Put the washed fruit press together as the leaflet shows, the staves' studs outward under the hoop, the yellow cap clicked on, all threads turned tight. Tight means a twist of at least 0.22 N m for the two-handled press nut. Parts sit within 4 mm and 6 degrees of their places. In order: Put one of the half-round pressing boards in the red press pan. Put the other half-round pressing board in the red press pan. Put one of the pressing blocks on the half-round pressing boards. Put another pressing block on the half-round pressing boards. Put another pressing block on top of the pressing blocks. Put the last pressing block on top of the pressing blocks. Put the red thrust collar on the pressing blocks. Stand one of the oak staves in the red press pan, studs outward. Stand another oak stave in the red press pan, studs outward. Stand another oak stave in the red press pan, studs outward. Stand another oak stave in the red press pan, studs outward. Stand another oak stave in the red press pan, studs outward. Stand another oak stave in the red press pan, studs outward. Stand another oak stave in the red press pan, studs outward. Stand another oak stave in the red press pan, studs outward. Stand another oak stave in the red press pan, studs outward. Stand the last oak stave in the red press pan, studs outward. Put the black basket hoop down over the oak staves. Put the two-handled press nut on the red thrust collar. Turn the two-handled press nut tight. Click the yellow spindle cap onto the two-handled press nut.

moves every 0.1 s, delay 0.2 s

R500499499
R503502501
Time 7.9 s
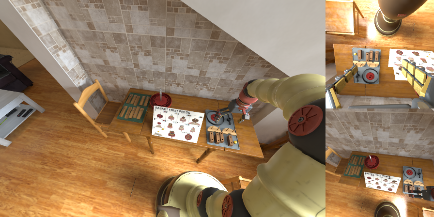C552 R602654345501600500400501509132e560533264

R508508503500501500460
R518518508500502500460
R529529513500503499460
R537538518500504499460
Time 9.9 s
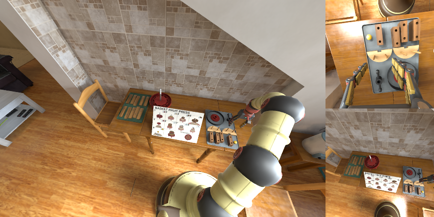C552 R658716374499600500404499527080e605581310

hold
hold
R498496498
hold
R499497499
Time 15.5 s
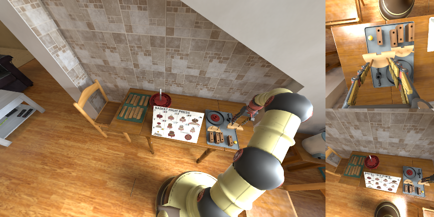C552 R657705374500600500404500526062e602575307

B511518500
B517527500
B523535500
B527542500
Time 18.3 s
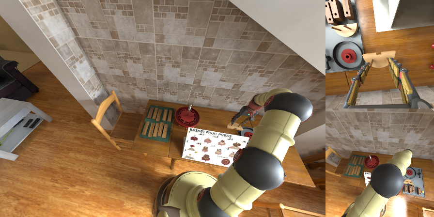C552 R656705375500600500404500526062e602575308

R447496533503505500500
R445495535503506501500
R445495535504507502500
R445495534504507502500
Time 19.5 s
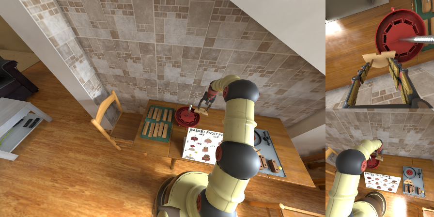C552 R589704413498600507409495542062e569575324

R460509505496491499500
R476505502497493499500
R491501499
R499499498
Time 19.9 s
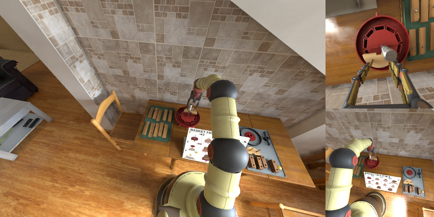C552 R567709418500600501405500530062e558580330

hold
hold
hold
hold
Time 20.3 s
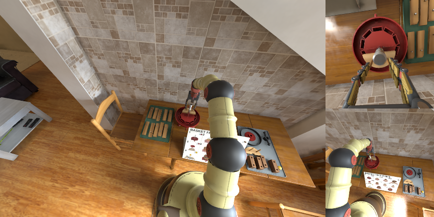C552 R564710419500600500404500527062e556581331

R501498499
R502498499
hold
hold
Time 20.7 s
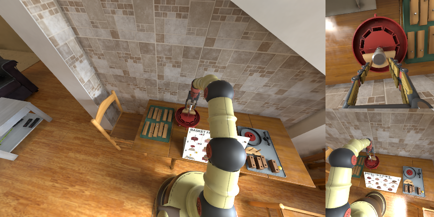C552 R564710419500600500404500527062e556581331

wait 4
R499499498
R497500497500499500500
R496501495
R496501493
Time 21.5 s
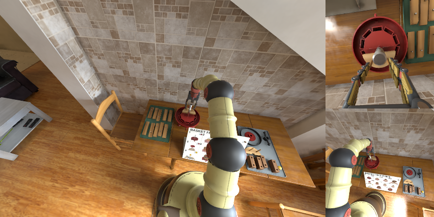C552 R564710419500600500404500527062e556581331

R497502492501500501500
R499502492
R501502494
R501502497
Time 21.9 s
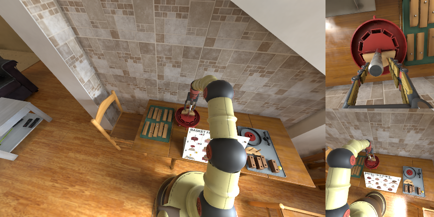C552 R562712416500600500404500527062e555580330

hold
R500500499
hold
R501499499
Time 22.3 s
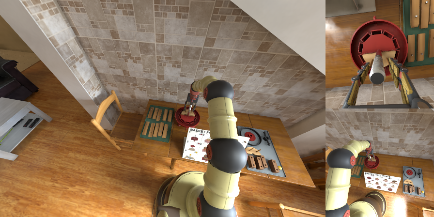C552 R562713415500600500404499527062e555580330

hold
hold
R501499499500500500518
hold
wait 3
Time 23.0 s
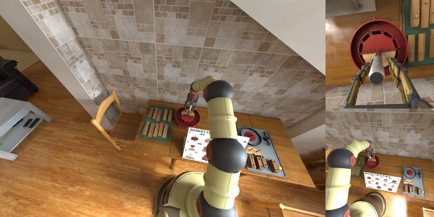C552 R562713416500600500404500527062e555581331

hold
hold
hold
hold
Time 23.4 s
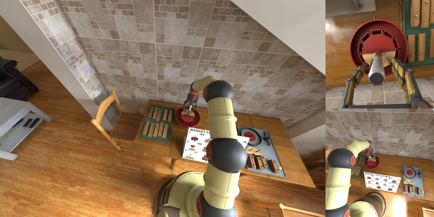C552 R562713415500600500404500527081e555581330

hold
R501491499
R501483498
R504476498500502500500
R510475496500506501500
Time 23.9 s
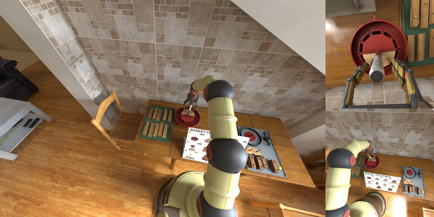C552 R562711415500600500404500527081e555580330

R520480494500514502500
R531489490500521502500
R544496485500530502500
R552498479500536502500
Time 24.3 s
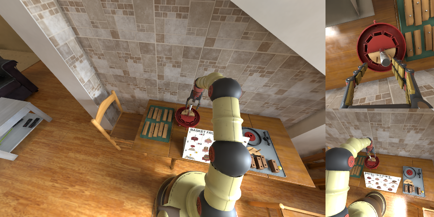C552 R568703414498600501409498541081e558575327

R557502472500539502500
R558504468499539501500
R556507464498538501500
R555508463498538501500
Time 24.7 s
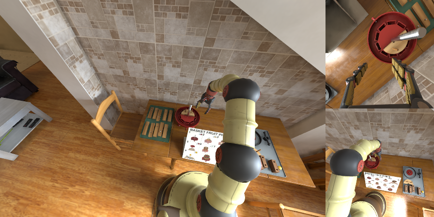C552 R591703404496600503443495582081e569571321

R554509462498537500500
R553510460497536500500
R553509460497536499500
R553509459497536499500
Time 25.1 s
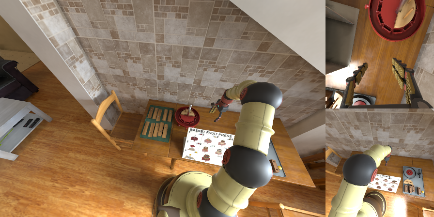C552 R615708389495600503497497600081e582570315

R553508459497536499500
R552507459497536499500
R552506459497536499500
R552506458497537498500
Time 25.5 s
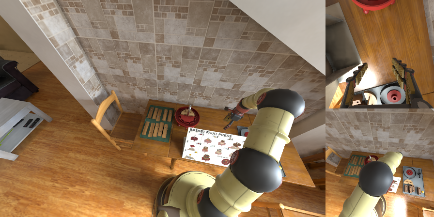C552 R638712371495600501551501586081e594571308

R551506457497537498500
R550506457498536498500
R549506456498536498500
R547507454498536498500
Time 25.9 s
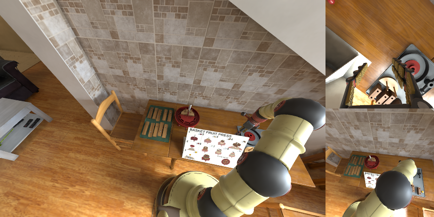C552 R661716353496600500589503545081e607574300

R544508454499535497500
R540508456499532497500
R529506466500524498500
R518504479500515498500
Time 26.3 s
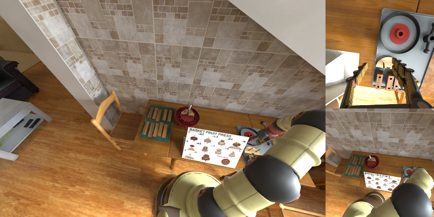C552 R681720334498600500600502493081e618578291

R507500491499507498500
hold
R499498500
R499498499
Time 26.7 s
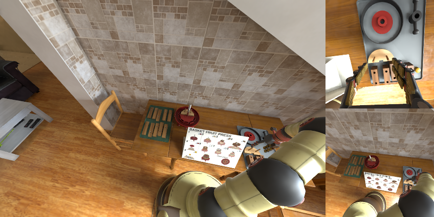C552 R688722326500600500596500473081e623580286

hold
hold
R498498499
hold
hold
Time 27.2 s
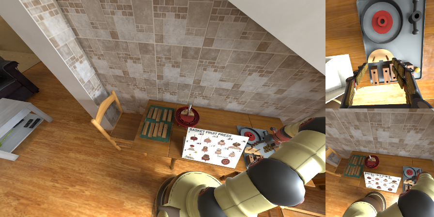C552 R688722326500600500596500473081e623580286

hold
R499500499
R500504499
R500510499
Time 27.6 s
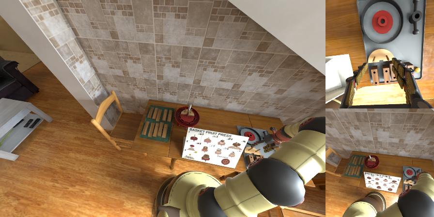C552 R688722326500600500596500473081e623580286

R500515498
R500517498501501500500
R500516499
R499512499
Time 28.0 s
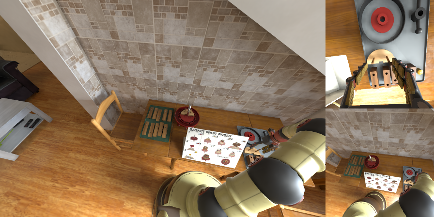C552 R688728326500600500596500473081e624583287

R499507499
hold
hold
R499498499500500500476
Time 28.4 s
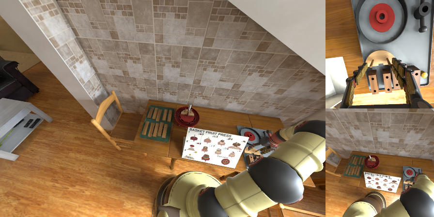C552 R689733326500600501596500472081e626587288

hold
hold
hold
hold
hold
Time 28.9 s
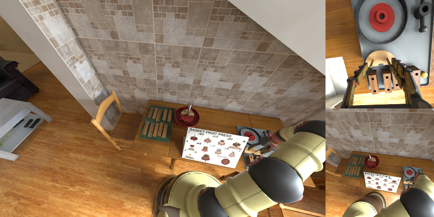C552 R689733326500600500596500472074e626587288

hold
hold
hold
R499498499500500500490
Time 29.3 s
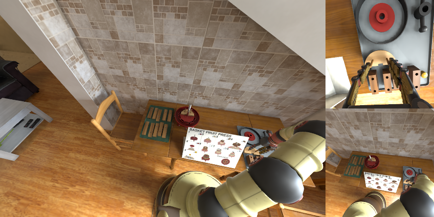C552 R689733326500600500596500472063e626587288

hold
hold
hold
hold
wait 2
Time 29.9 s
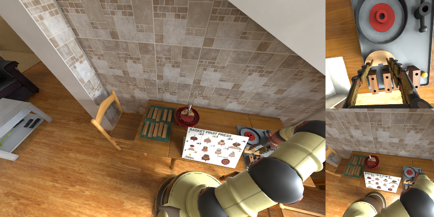C552 R689733326500600500596500472062e626587288

R498492500
R498486500500499499500
R497479504501497498500
R493475509501493498500
R486476518502486497500
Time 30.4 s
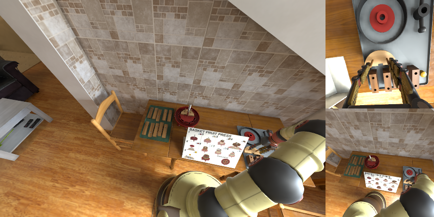C552 R688730326500600500596500473062e625585288

R479480526503479495500
R470482535504472493500
R462481540504467492500
R455482540503464492500
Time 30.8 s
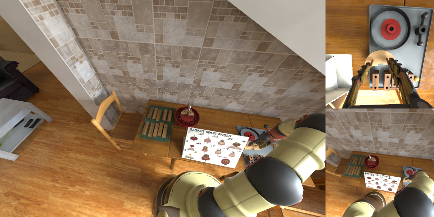C552 R683722334505600504600495493062e618577289

R451483538501463494500
R447486535500463495500
R445487532499463496500
R442489527498462497500
